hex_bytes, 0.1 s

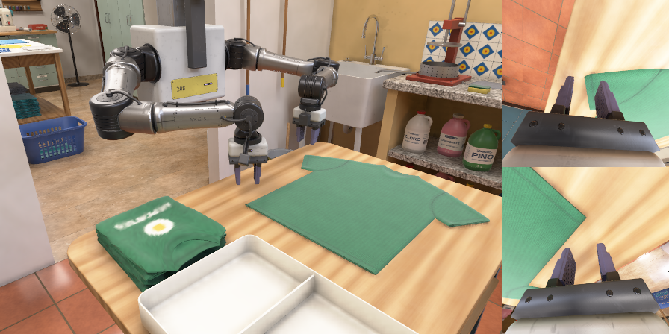R -4 422 855, 0 100 1, -99 0 -11, 37. L 195 421 1155, -1 100 0, 86 1 -52, 37. Base. Camera 482, 1 42 91, 100 -1 0

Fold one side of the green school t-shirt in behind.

84A7D48177FB7F986A99E7D083C8157F77FF8BE9A7800800800
